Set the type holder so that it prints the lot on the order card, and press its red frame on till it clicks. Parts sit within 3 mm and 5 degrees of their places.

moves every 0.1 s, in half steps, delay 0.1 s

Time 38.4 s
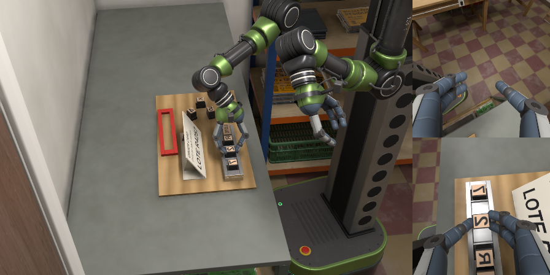C543 R513765524501586449400496491022t500480644i512520646m488519647e557690606 L574700470558578477458505410050t500534645i512467647m488468647e618699527

Rt500509497i500491497m500490497
Rt500501500i500499500m500500501
Rt500499500i500502500m500502500
Rt500498500i500503500m500503500
Rt500497500i500504500m500504500
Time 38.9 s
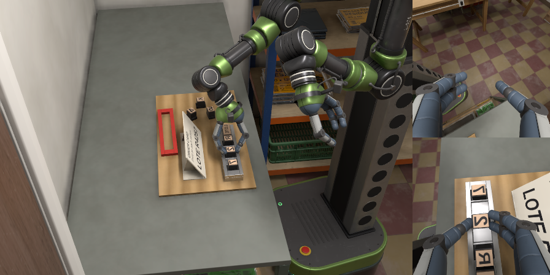C543 R513765525501586449400496491025t500478645i512521647m488520647e557690606 L574700470558578477458505410050t500534645i512467647m488468647e618699527

Rt500496500i500504500m500506500
Rt500496500i500504500m500507500
Rm500506500
Rm500505500
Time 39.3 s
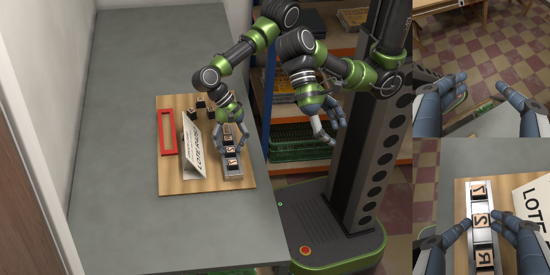C543 R513765525501586449400496491034t500474645i512525647m488525646e557690606 L574700470558578477458505410050t500534645i512467647m488468647e618699527

Rm500503500
hold
Rm500498500
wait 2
R501482501t500493500i500507500m500505500
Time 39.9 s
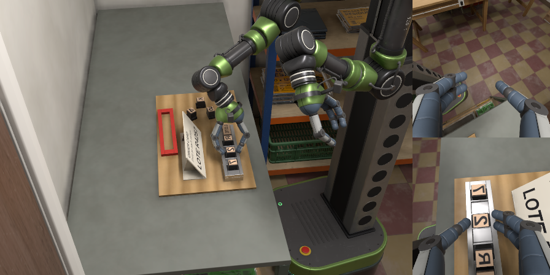C543 R513765524501586449400496491037t500473645i512526647m488528647e557690606 L574700470558578477458505410050t500534645i512467647m488468647e618699527

R501464504500502500500m500506500
R499446516499512499500i500505500m500505500
R496440533496522499500m500502500
R493452552494534500500
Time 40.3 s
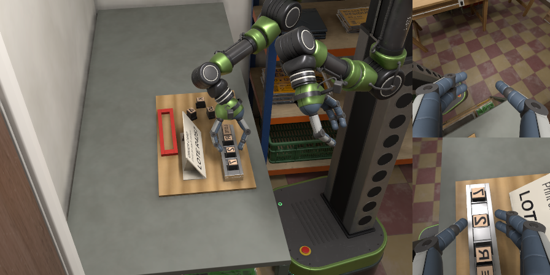C543 R513761525501586449400496493049t500467645i512532647m488533647e558691607 L574700470558578477458505410050t500534645i512467647m488468647e618699527

R489470568493542499500
R488488575492546500500
R485496575492548500500
R486500571492550500500
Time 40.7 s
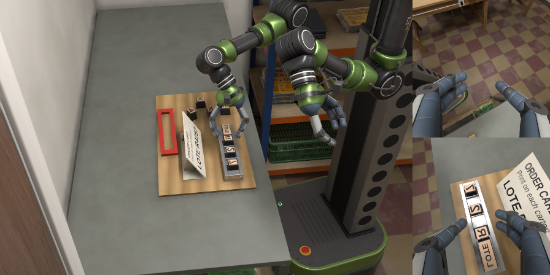C543 R511755534490584447401497514050t500466645i512533647m488533647e567696617 L574700470558578477458505410050t500534645i512467647m488468647e618699527

R488500567493550501500
R488502564492550503500
R489504562493550504500
R489504562493550504500
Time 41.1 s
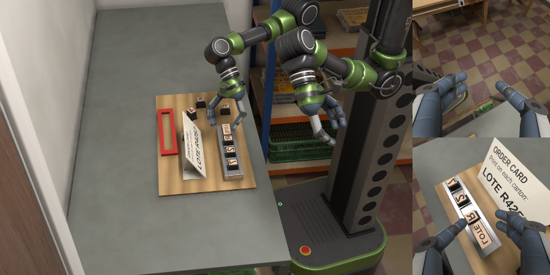C543 R508755545475582448409498540050t500466645i512533647m488533647e578699627 L574700470558578477458505410050t500534645i512467647m488468647e618699527

R489504562493550504500
R489506562493550504500
R489506562493550504500
R489506562493550504500
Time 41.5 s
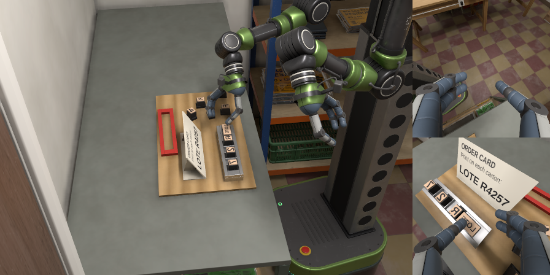C543 R506756553462580453421498561050t500466645i512533647m488533647e589699633 L574700470558578477458505410050t500534645i512467647m488468647e618699527

R489506562494548506500
R488508567494550506500
R488510569494550509500
R486514574494550509500
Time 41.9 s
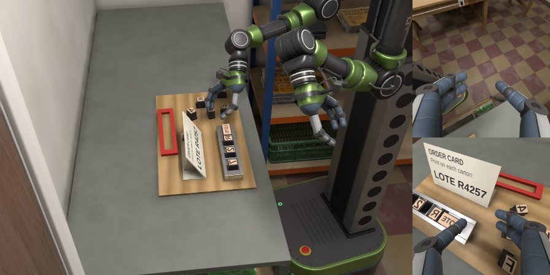C543 R503757563449577463441499580050t500466645i512533647m488533647e598699638 L574700470558578477458505410050t500534645i512467647m488468647e618699527

R485516575496546507500
R485522567497540506500
R489526554499530504500
R494520534
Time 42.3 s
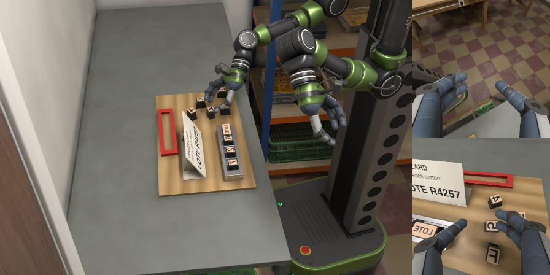C543 R500760577437574477466500594050t500466645i512533647m488533647e605698641 L574700470558578477458505410050t500534645i512467647m488468647e618699527

R499512518500510503500
hold
hold
hold
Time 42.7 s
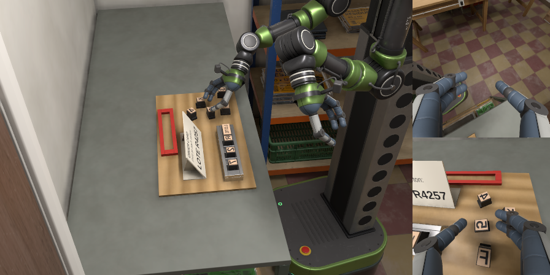C543 R499763581434573483474500597050t500466645i512533647m488533647e607697641 L574700470558578477458505410050t500534645i512467647m488468647e618699527

hold
R501498501
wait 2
R501518499503500486500t500504501i500495500m500495500
R503534497506500475500
R503540497507500476500t500505500i500495500m500495500
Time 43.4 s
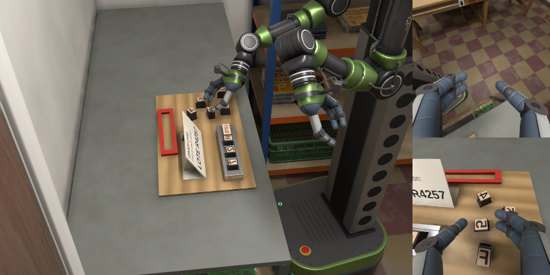C543 R499764581436575483475500597046t500468645i512531647m488531647e606697641 L574700470558578477458505410050t500534645i512467647m488468647e618699527

R501534499504500484500t500505500i500495500m500495500
R503522500t500505500i500495500m500495500
R501512501t500505500i500495500m500495500
Rt500505500i500495500m500495500
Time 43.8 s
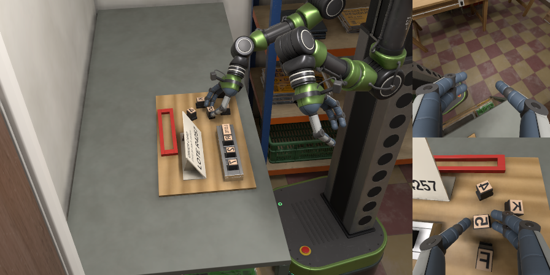C543 R499770581443581485475500597034t500474646i512525647m488525647e602698639 L574700470558578477458505410050t500534645i512467647m488468647e618699527

Rt500505500i500495500m500495500
Rt500505500i500495500m500495500
Rt500502500i500495500m500495500
Rt500504498i500497499m500497499
Rt500513495i500491497m500492497
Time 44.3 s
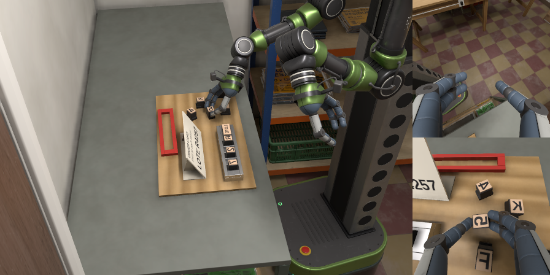C543 R499770581443581485475500597025t500478646i512520647m488520647e601698639 L574700470558578477458505410050t500534645i512467647m488468647e618699527

Rt500520491i500486494m500486494
Rt500521491i500484494m500484494
R503490500
R503474500500498500500i500483494
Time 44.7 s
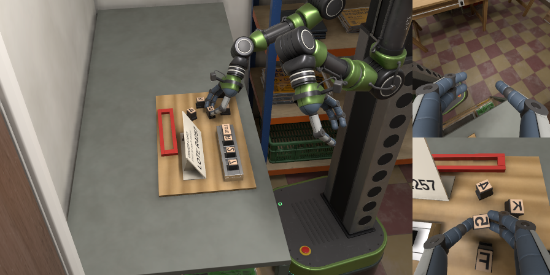C543 R499770581443581485475500597022t500480644i512519646m488520646e601698639 L574700470558578477458505410050t500534645i512467647m488468647e618699527

R506456489501490501500
R510442470503478503500t500519493
R515440450501466504500
R518444436501458504500
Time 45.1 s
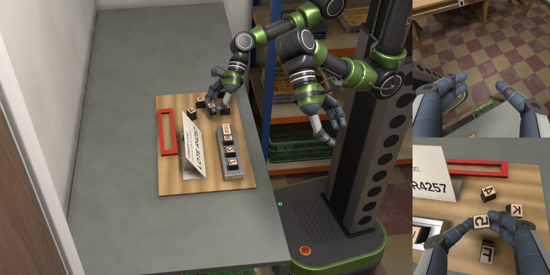C543 R500763578444581482468499595022t500480644i512519646m488520646e602698640 L574700470558578477458505410050t500534645i512467647m488468647e618699527

R519454429500454506500
R519464426501452507500
R521472428500452506500
R521476431500452506500
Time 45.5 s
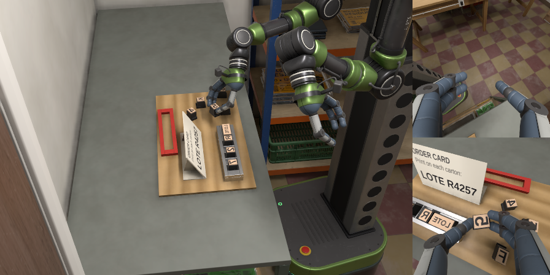C543 R503756566447579469446497584022t500480644i512519646m488520646e599699639 L574700470558578477458505410050t500534645i512467647m488468647e618699527

R521482433500452506500
R519484432499450507500
R518488433499450507500
R518488433497450506500
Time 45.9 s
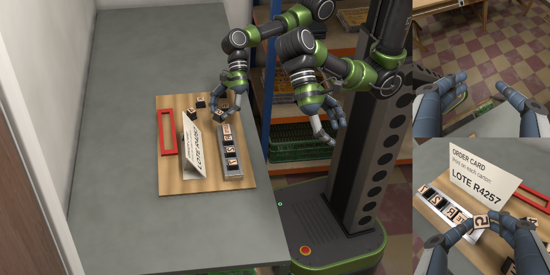C543 R506754556454578458428495569022t500480644i512519646m488520646e592699636 L574700470558578477458505410050t500534645i512467647m488468647e618699527

R518490433497452506500
R518490433497452506500
R519492432497452506500
R519492429497452506500
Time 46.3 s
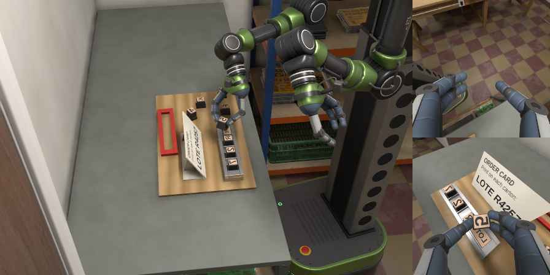C543 R508752545464576445412492547022t500480644i512519646m488520646e585699631 L574700470558578477457505410050t500534645i512467647m488468647e618699527

R519492426497452506500
R519492424497452506500
R521494419496452504500
R522500415496454504500
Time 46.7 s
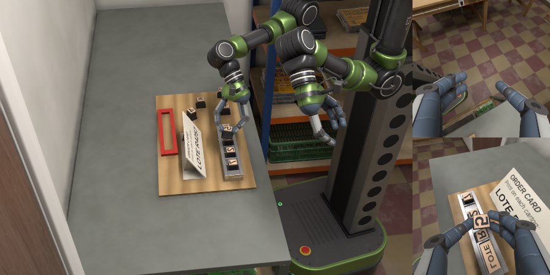C543 R512751531479574436402489519022t500480644i512519646m488520646e576698624 L574700470558578477457505410050t500534645i512467647m488468647e618699527

R521508422496458504500
R517520441497468503500
R513522462499478501500
R507516482
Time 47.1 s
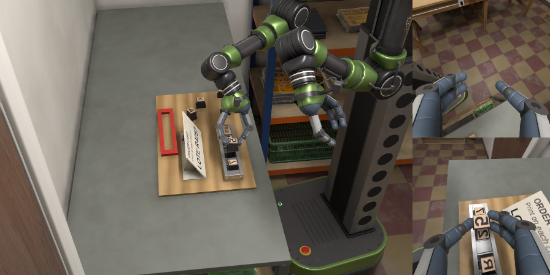C543 R515752520492572431401488499022t500480644i512519646m488520646e566695614 L574700470558578477457505410050t500534645i512467647m488468647e618699527

hold
Rt500518493i500483493m500483493
hold
hold
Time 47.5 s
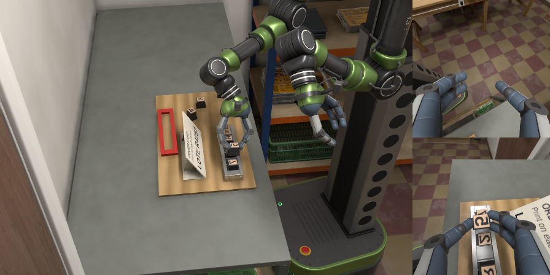C543 R515755518495572431401488494022t500480644i512519646m488520646e564694612 L574700470558578477458505410050t500534645i512467647m488468647e618699527

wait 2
R500514503500502500500
R497530506
R494540506
R492538500
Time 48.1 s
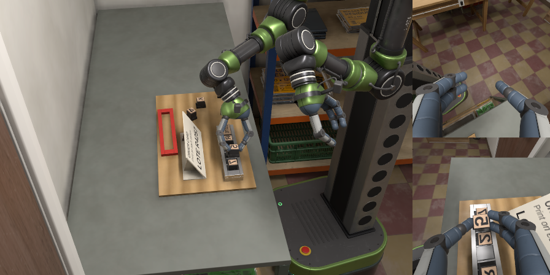C543 R515757518495572431401488495022t500480644i512519646m488519646e564694611 L574700470558578477458505410050t500534645i512467647m488468647e618699527

R493530499
R497520500
R504512507503500500500
R507508513504500499500
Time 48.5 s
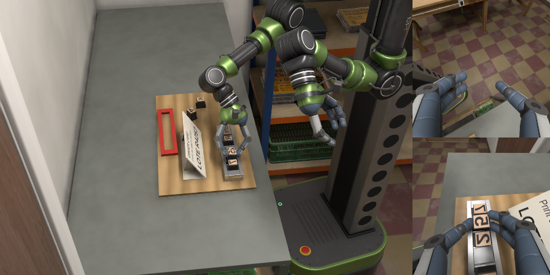C543 R514763518495572431401488495022t500480644i512519646m488519646e561692610 L574700470558578477458505410050t500534645i512467647m488468647e618699527

R504504510510500496500
R501504504514500491500
R500506500517500489500
R499508499516500490500
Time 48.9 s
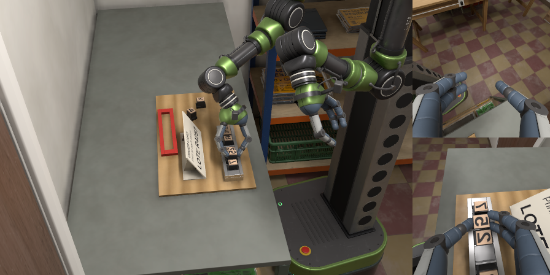C543 R514763518497575434401491495022t500480644i512519646m488520646e560692609 L574700470558578477458505410050t500534645i512467647m488468647e618699527

R499508499513500493500
R500508500
R501506501
hold
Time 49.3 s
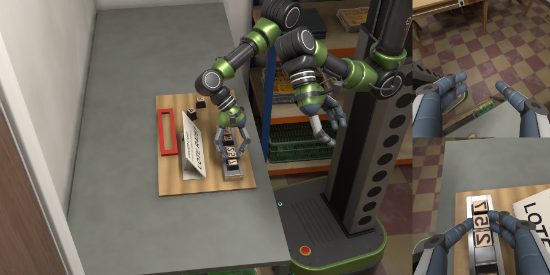C543 R514765517500579439400495494022t500480644i512519646m488519646e557690605 L574700470558578477458505410050t500534645i512467647m488468647e618699527

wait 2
Rt500514495i500487495m500487495
Rt500505499i500495499m500496499
Rt500499500i500501500m500501500
Rt500498500i500502500m500502500
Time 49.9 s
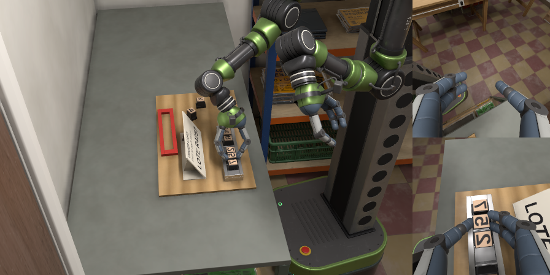C543 R514765517500580440400495494023t500480645i512519646m488520646e557689605 L574700470558578477458505410050t500534645i512467647m488468647e618699527

Rt500497500i500503500m500503500
Rt500497500i500504500m500504500
hold
Ri500503500
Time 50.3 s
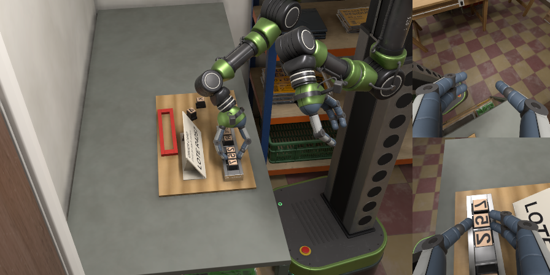C543 R514765518500580440400495494029t500476645i512523647m488523646e557689605 L574700470558578477458505410050t500534645i512467647m488468647e618699527

Rt500498500
Rm500501500
Rt500498500i500501500
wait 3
R501482501t500493501i500507500m500507500
R500464503500502500500
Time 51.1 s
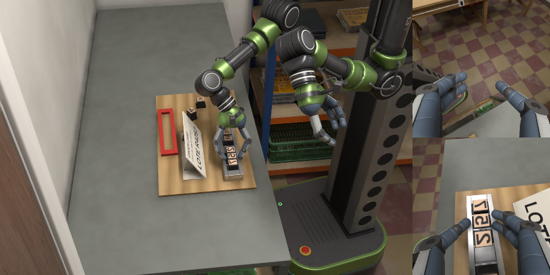C543 R514765518500580440400495494036t500473645i512526647m488526647e557689605 L574700470558578477458505410050t500534645i512467647m488468647e618699527

R493446518499508499500
R485440538497518500500
R471452569496530499500
R459470589496538499500
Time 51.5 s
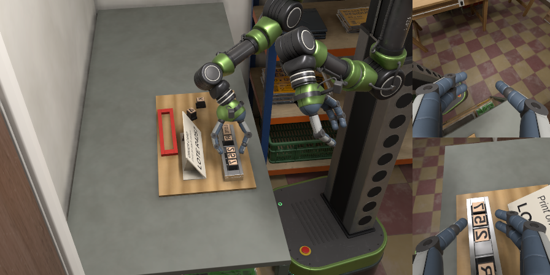C543 R513759520498580440400495498049t500466646i512533647m488532647e560692608 L574700470558578477458505410050t500534645i512467647m488468647e618699527

R452488602496544499500
R452498602496546499500
R454502598493548499500
R455504594494550500500
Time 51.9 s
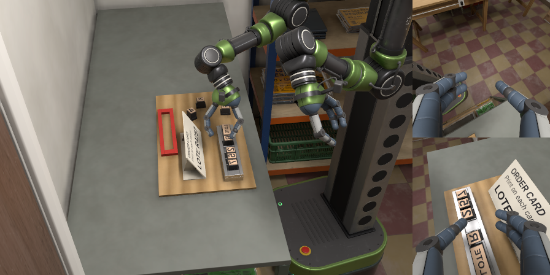C543 R506755532487579440402496517049t500466646i512533647m488533647e567696619 L574700470558578477458505410050t500534645i512467647m488468647e618699527

R458506591494550500500
R459506589494550500500
R458508591494548500500
R457510592494548503500
